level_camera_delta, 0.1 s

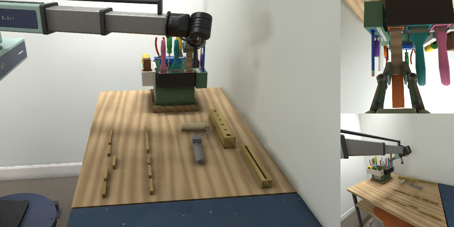R 74 291 1262, -9 50 86, -99 0 -11, 23. Base. Camera 560, 0 41 91, 100 0 0

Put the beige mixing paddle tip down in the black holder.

R500507500500500500478
